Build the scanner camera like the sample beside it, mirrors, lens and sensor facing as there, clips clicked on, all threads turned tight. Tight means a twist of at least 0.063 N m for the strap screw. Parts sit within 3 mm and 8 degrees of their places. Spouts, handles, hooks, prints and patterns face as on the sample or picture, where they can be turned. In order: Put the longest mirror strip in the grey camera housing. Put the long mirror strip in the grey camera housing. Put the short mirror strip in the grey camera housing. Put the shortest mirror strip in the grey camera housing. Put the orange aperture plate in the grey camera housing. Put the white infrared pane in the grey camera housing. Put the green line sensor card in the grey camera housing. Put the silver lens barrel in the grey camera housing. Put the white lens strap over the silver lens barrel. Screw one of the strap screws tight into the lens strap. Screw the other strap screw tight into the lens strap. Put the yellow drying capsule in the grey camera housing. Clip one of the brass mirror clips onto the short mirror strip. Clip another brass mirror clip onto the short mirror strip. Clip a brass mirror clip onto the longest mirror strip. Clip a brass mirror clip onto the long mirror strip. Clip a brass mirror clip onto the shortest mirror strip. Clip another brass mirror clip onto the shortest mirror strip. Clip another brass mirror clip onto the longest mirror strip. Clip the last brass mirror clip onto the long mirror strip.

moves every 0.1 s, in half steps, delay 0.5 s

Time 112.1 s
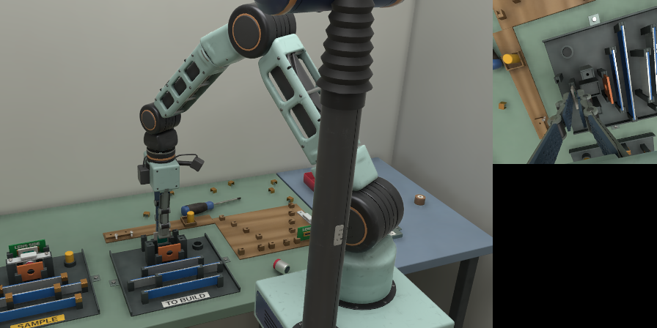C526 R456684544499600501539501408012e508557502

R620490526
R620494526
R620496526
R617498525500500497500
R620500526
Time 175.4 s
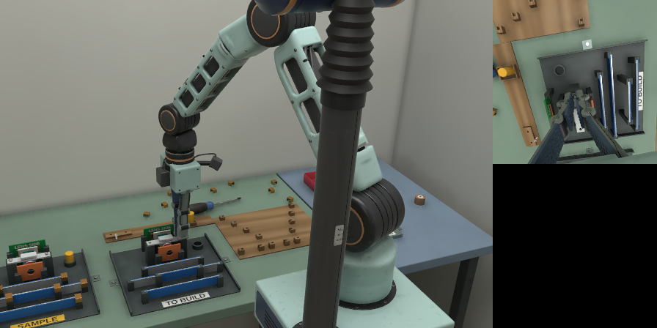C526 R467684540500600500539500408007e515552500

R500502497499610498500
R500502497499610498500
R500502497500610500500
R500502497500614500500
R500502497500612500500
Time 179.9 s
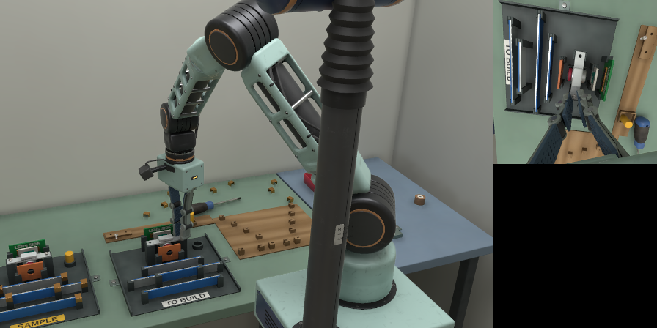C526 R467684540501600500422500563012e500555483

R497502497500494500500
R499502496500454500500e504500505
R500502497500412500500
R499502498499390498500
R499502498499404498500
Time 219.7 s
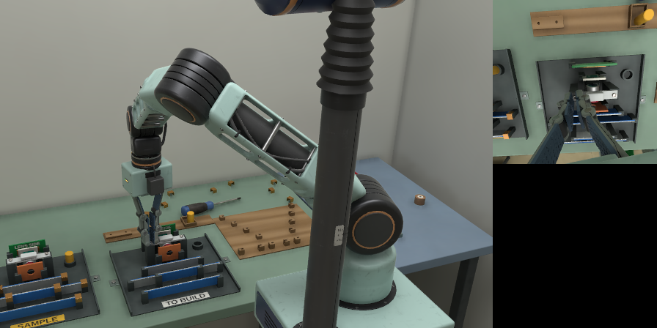C526 R450684533500600500583500556008e481572463

R498500501500392500500e518478524
R498500504502384499500
R498500504500384500500
R498500501500386500500
R500502500500388500500
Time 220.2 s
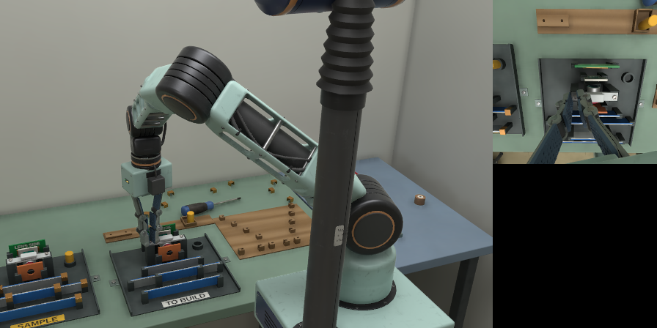C526 R450683533500600500573500568012e482571464

R500500500500388500500
R500500500500390500500
R500500500500390500500
R500500500500388500500e517488527
R500500500499388498500
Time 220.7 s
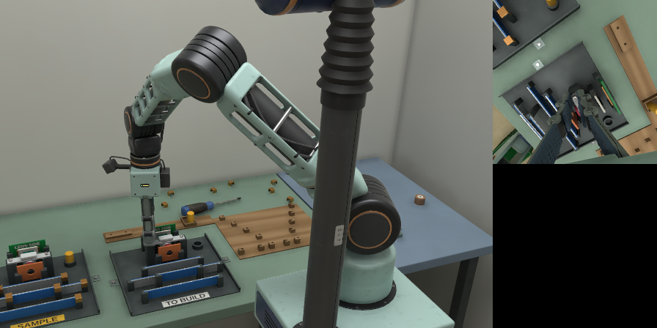C526 R450683533501600500479500598012e488565471

R501500502500388500500
R501500502500390500500
R500500500500390500500
R499500498499388498500
R502500499499390498500
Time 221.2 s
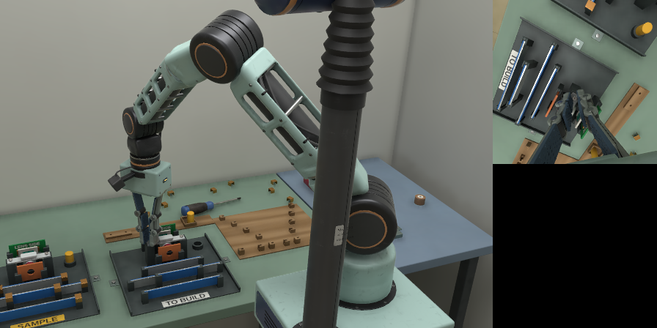C526 R450684533501600501405501530012e494560479

R500500500500392500500
R500500503500388500500e516498523
R500500503498386501500
R498500501498388501500
R500502500500388500500
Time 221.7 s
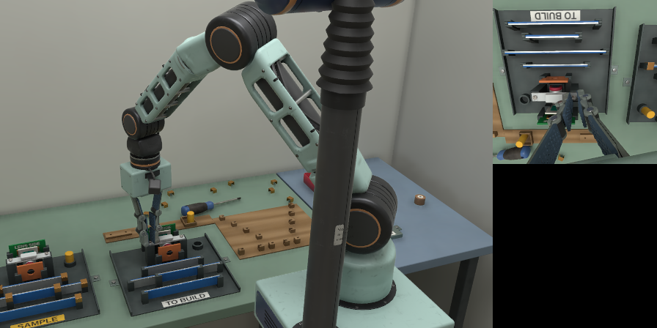C526 R450684533501600501428501431012e500557487

R500500500500388500500
R500500500499388498500
R501500502500388500500
R500502500500388500500
R502500499500388500500e513502523
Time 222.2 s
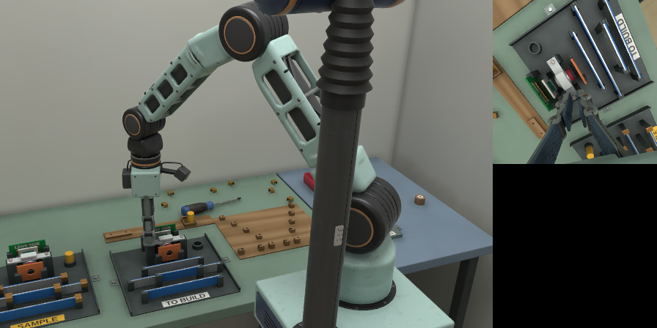C526 R450684533500600500523500403012e505556495

R501500502500390500500
R501500502500388500500
R501500502500390500500
R500500500500388500500
R500502500500398500488
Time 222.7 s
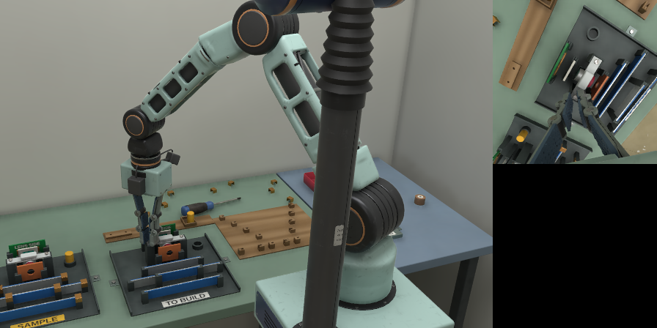C526 R450684533500600500596500472012e510557503

R501502502500438500500
R500500503500476500500
R498500501
R498500501500508500500
R498500501500546500500
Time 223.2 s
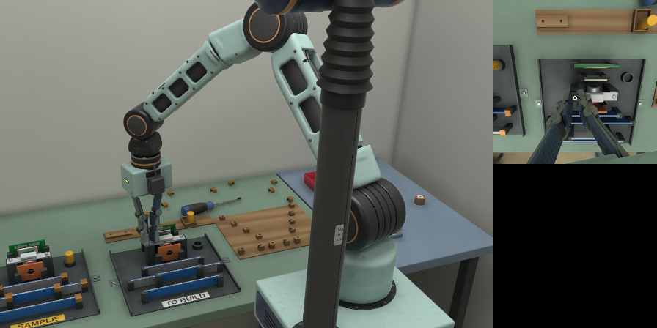C526 R450684533500600500572500570012e515558511

R498500501500588500500
R500500500501608502500e481488464
R500500500501614502500
R500500500500612500500
R500500500500610500500
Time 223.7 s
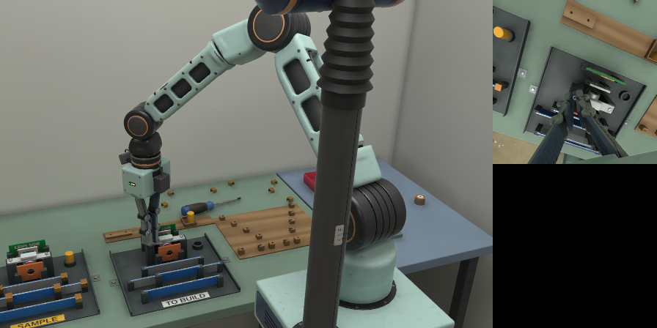C526 R450684533501600500551499586007e516559513

R500500500502610499500
R500500500502610499500
R500500500500612500500
R500500500500612500500e478498467
R500500500500610500500
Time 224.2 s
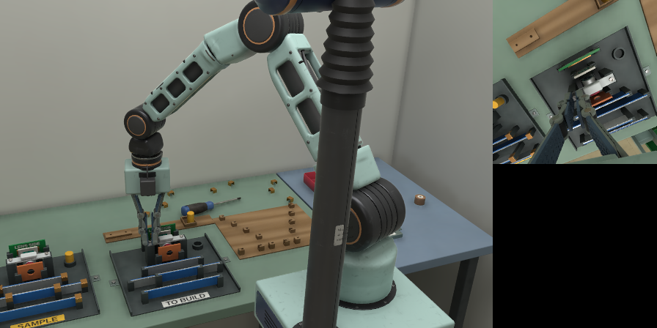C526 R450684533500600500600500508007e512557505

R500500500500610500500
R500500500500610500500
R500500500500612500500
R500500500500612500500
R499500498500612500500
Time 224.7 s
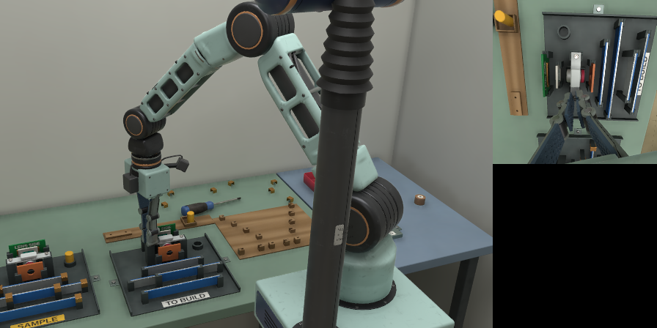C526 R450684533500600500556500417007e506556498

R499500498500610500500
R499500498500610500500e476510465
R499500498500610500500
R499500498500612500500
R499502498500612500500
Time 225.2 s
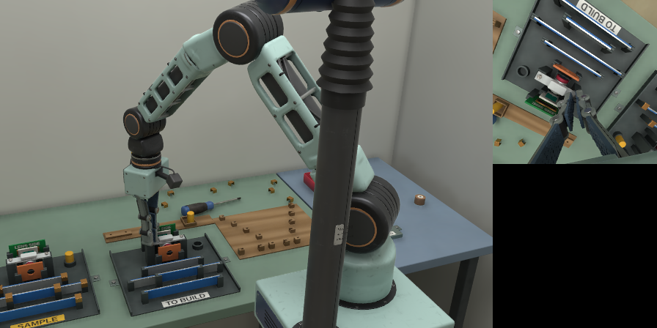C526 R450684533500600500456500410007e502557490

R499502498500612500500
R499502498500610500500
R499502498500610500500
R499502498500612500500e475518466
R499502498500612500500
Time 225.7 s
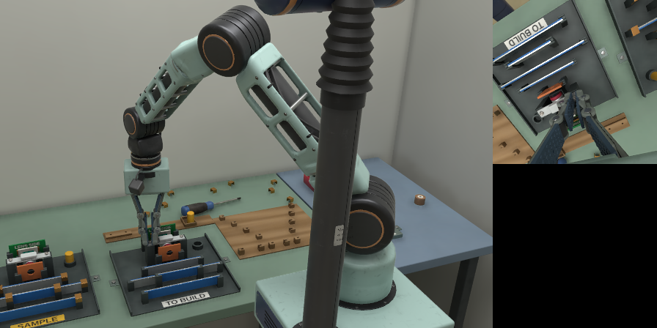C526 R450684533501600500400501493007e496559482

R499502498500610500500
R499500498500610500500
R497500500500612500500
R497500500500610500500e475528466
R498500501500612500500
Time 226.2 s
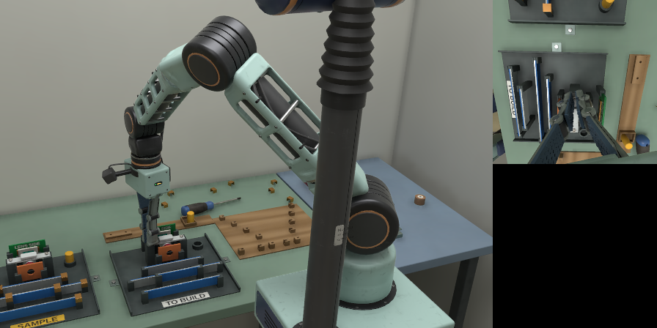C526 R450684533501600500445501584007e490563474

R500500500502602499500
R500500500502564499500
hold
hold
hold
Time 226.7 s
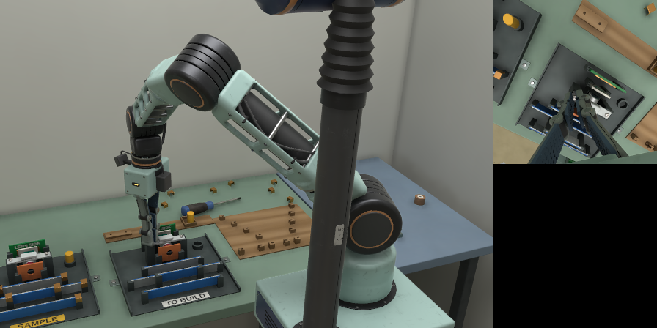C526 R450684533500600500545500589007e484569466

R500500500500500500510
R500500500500500500505
R500502500
hold
R500502500500476500500
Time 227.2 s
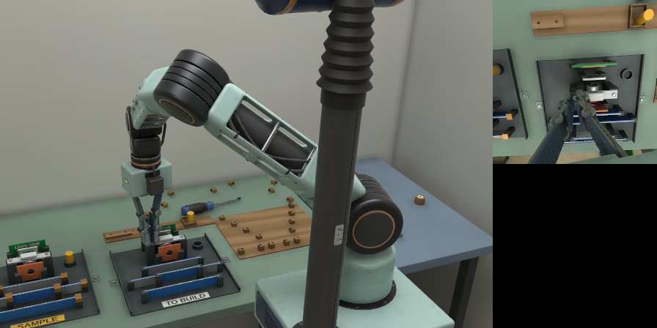C526 R450684533501600500582499557007e481572462

R500500500500432500500
R498500501500400500500
R500500503500390500500
R500500503500388500500e519478529
R500500500500390500500
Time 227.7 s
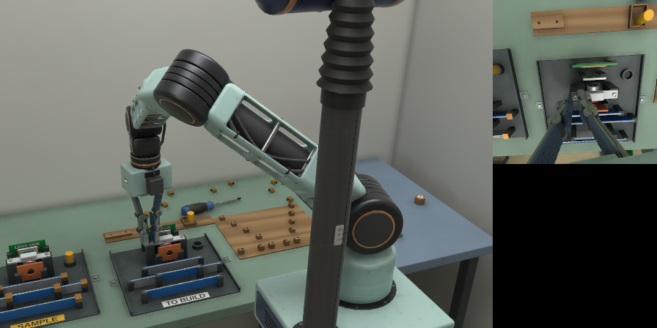C526 R450683533501600500582499557012e481572462

R499500498498390501500
R500500500500390500500
R501500502500390500500
R500500500499390498500
R500500500500392500500e519490526
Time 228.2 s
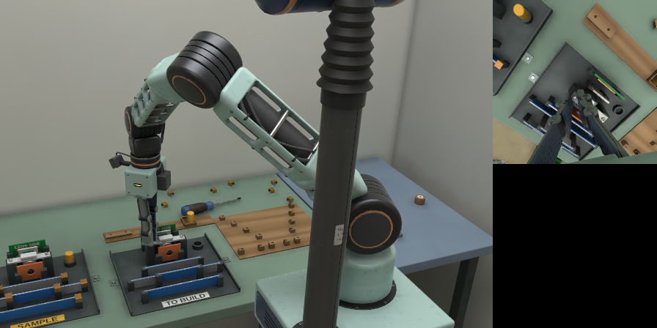C526 R450683533501600500511499599012e486566469

R500500500500392500500
R502500499500390500500
R501500502500392500500
R500500500499392498500
R499500498500390500500
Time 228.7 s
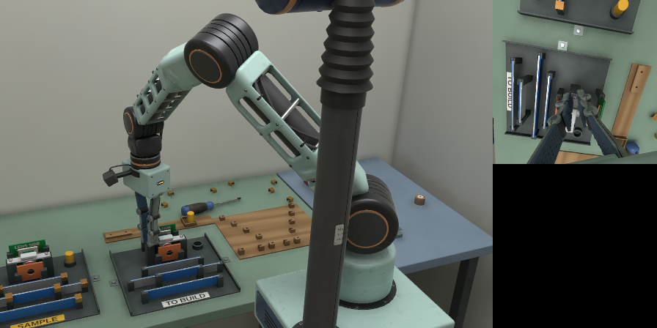C526 R450684533501600500420501560012e492561477

R500500500500388500500
R500500500500390500500
R500502500499390498500e513496525
R500502503500390500500
R500502503500388500500
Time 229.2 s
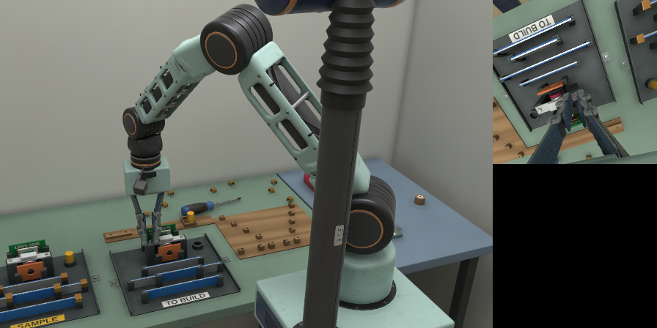C526 R450684533501600501407501462012e498558485

R500500500500390500500
R500500500499388498500
R501502502499390498500
R501502502500416500488
R502502499500460500500
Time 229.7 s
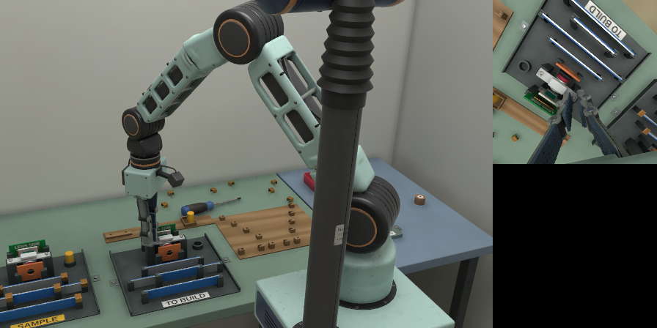C526 R450684533501600501486501401012e503556492

R500502500
hold
hold
hold
R500500500500526500500e494500487
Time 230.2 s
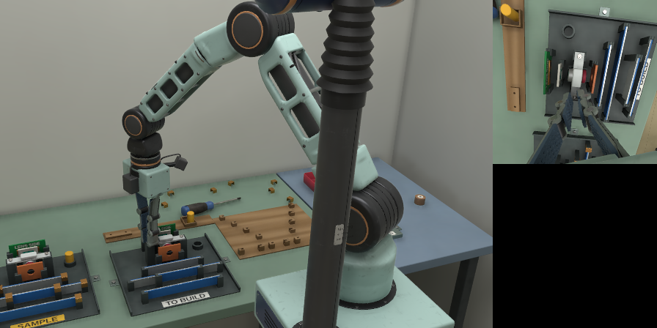C526 R450684533501600501574500432011e508556500

R500500500500570500500
R499500498500600500500
R499500498500608500500
R499500498500608500500
R499500498500610500500
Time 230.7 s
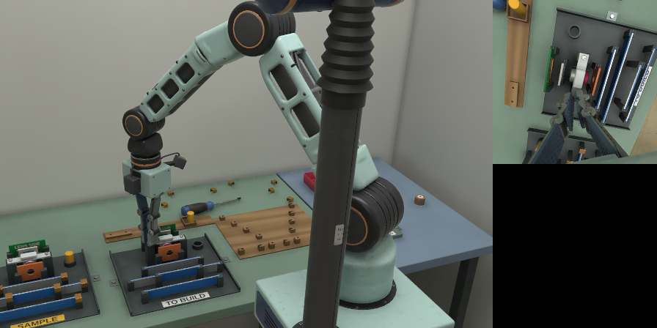C526 R450684533501600501577500436007e508556500

R499500498500608500500e479502468
R499500498501610502500
R499500498501608502500
R499500498500610500500
R499500498500610500500
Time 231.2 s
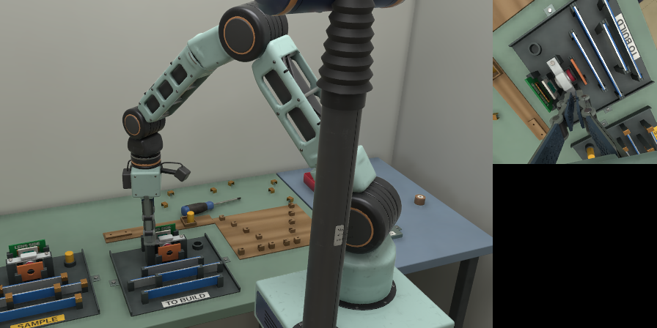C526 R450684533501600500501500400007e504557494

R499500498500610500500
R499500498500610500500e476512468
R499502498500610500500
R499502498500608500500
R499502498500608500500
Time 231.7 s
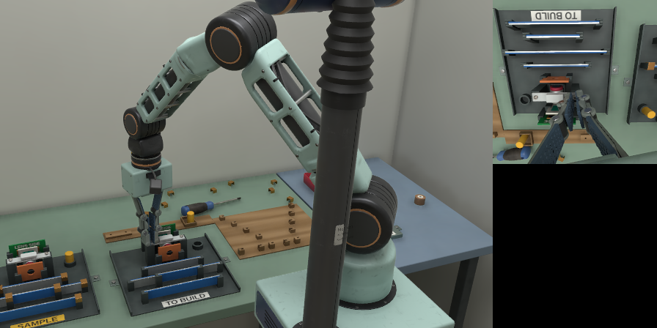C526 R450684533501600500415501448007e498558486

R499500498500610500500
R499500498500610500500
R500500500500610500500e475522466
R500500500500610500500
R500500500500610500500
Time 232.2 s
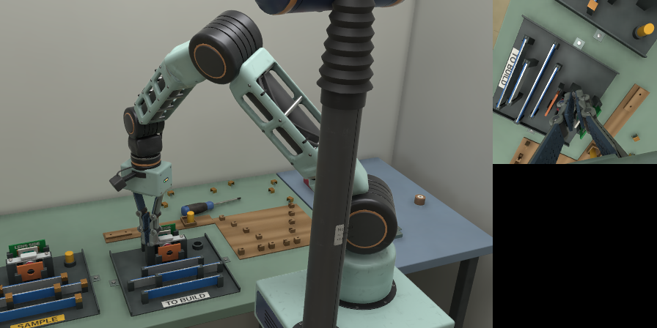C526 R450684533501600500412501547007e493561478

R500500500500612500500
R500500500502610499500
R500500500502610499500
R500500500500584500500e481526474
R500500500500538500500
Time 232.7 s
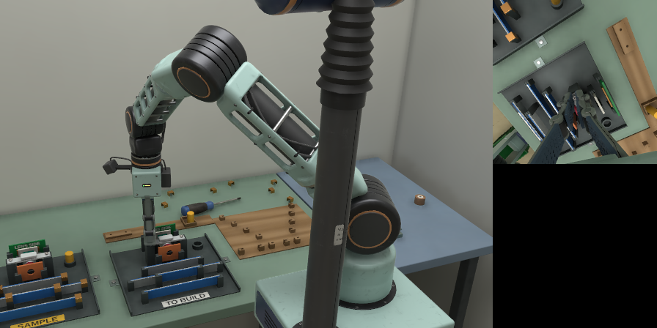C526 R450684533501600500495500600007e487565470

R500500500500510500500
hold
R500500500500500500500
hold
R500500500500500500510
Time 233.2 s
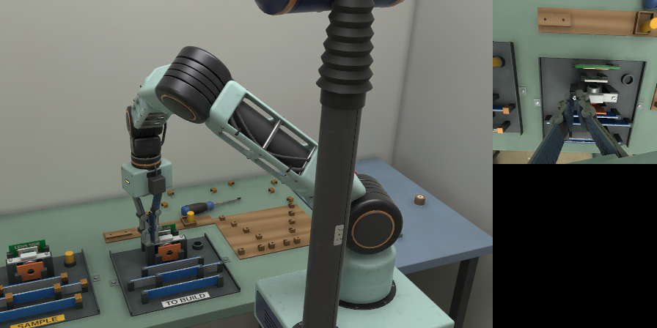C526 R450684533500600500580500560007e481572463

R500500500500500500505
hold
hold
R500502500
hold
R500502500500474500500
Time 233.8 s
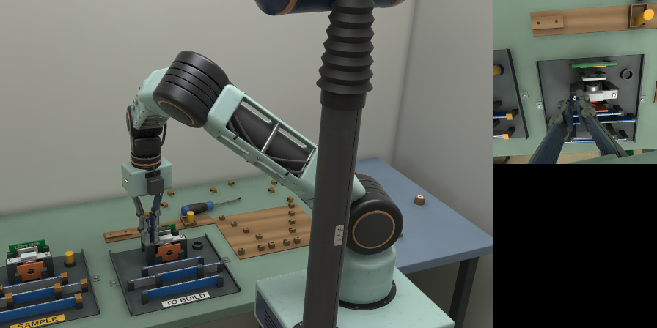C526 R450683533500600500583500556008e481573462

R500500500500428500500
R498500501500396500500
R500500503500386500500
R498502504500382500500
R498502501500384500500
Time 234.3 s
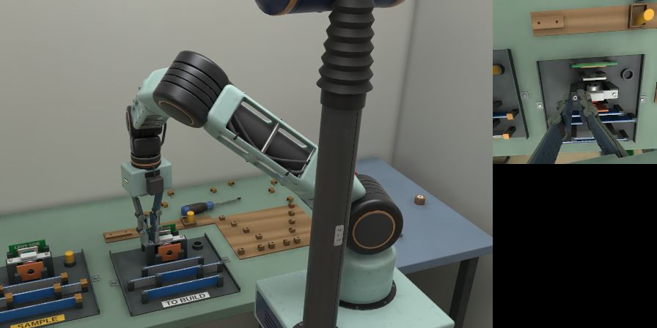C526 R450683533500600500581500558012e481573462

R499500498498384501500
R499500498500384500500e520482527
R500500500500386500500
R500500497500384500500
R500500500500386500500
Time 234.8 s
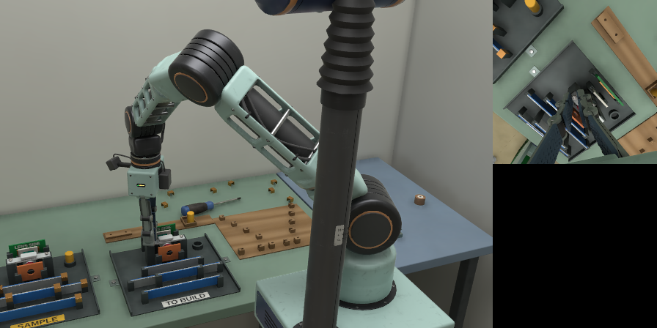C526 R450683533501600500498500600012e486566469

R501502502500388500500
R498500501500386500500
R501502502499386498500
R500502500499386498500e516494526
R500500500500384500500
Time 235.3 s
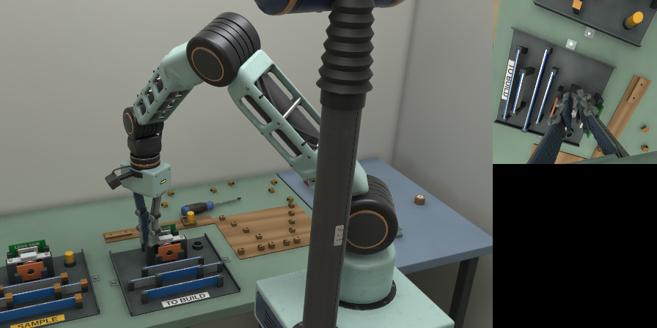C526 R450684533501600501410500544012e492561477

R500500500500384500500
R500502500500386500500
R500502500500386500500
R500502500499384498500
R503502500499384498500
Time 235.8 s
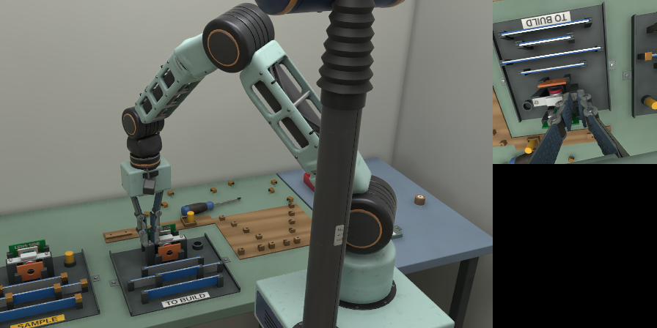C526 R450684533501600501419501441012e498558485

R503502500500386500500e516498526
R503502500500386500500
R500502500500384500500
R500502503499384498500
R500502503500386500500
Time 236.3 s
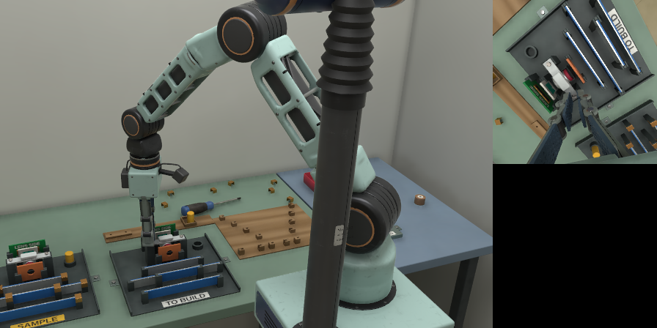C526 R450684533501600501514501401012e504556493

R500502500500386500500
R501502502500386500500e516506526
R500502503500386500500
R500502500500384500500
R500502500500410500488
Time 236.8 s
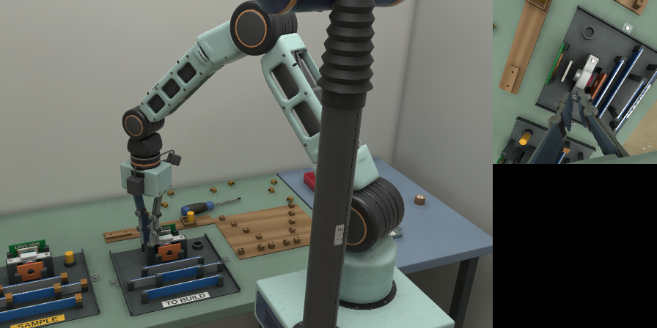C526 R450684532501600500594499467012e509556501

R500502500498458501500
hold
R500500500500500500500
hold
hold
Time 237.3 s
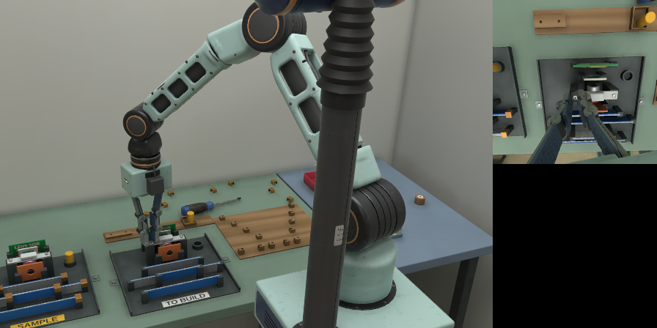C526 R450684533501600500575499566012e514558509

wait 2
R500500500500546500500
R500498500500594500500
R500498500500610500500
R500498500500610500500e479490465
R500498500500610500500
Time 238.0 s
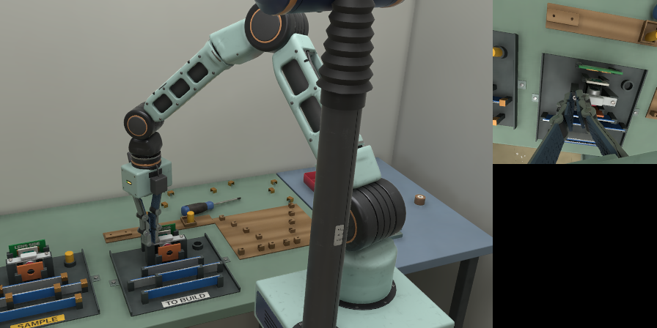C526 R450684533501600500568500573007e515559511

R500498500502612499500
R500498500502612499500
R500498500500606500500
R500498500500580500500
R500498500500552500500
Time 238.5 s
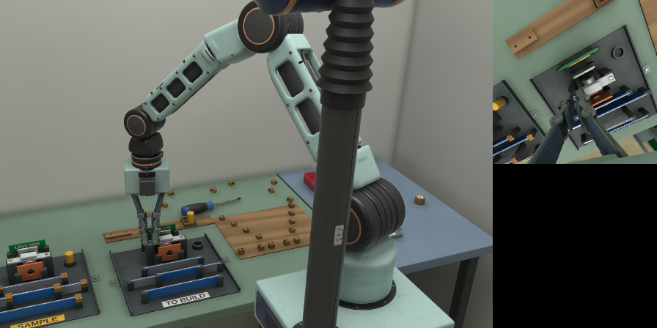C526 R450684533500600499600500506007e511557505

R500498500500540500500
R500498500500538500500
R500498500500536500500
R500498500500540500500
R500498500500566500500
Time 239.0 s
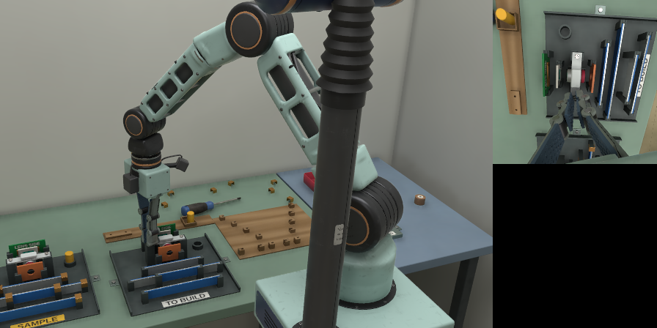C526 R450684533500600500562500422007e507556498

R500498500500596500500e482502468
R500498500500608500500
R499498498500606500500
R499498498500580500500
R499498498500552500500
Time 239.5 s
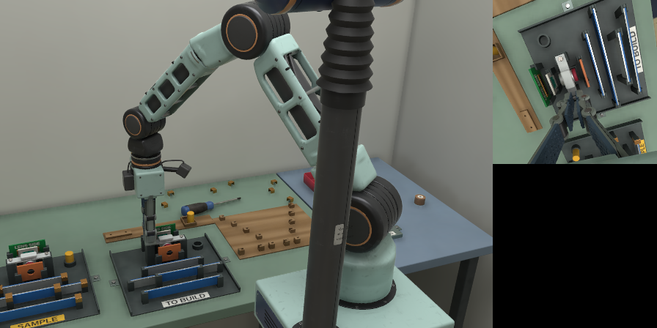C526 R450684533500600500529500404007e505556496

R499498498500538500500
R499498498500536500500
R499498498500536500500
R499498498500542500500
R499498498500568500500
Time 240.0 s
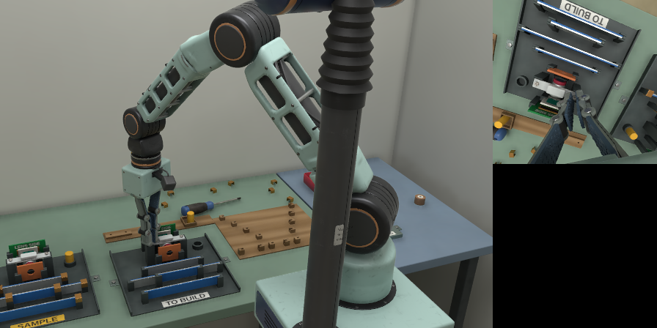C526 R450684533501600500443500418007e500557489

R499498498500596500500
R499498498500608500500
R499498498500610500500e476510465
R499498498500612500500
R499498498500608500500
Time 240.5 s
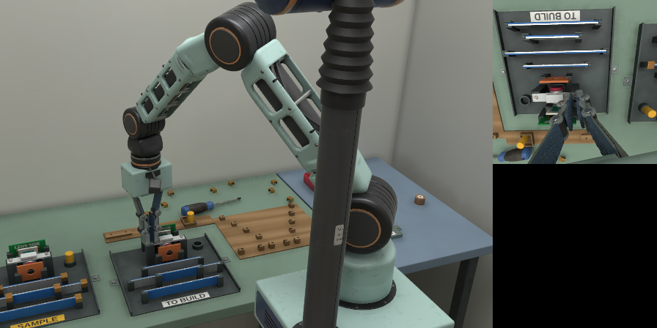C526 R450684533501600500417501444007e499558486

R500500500500472500500
hold
hold
hold
hold
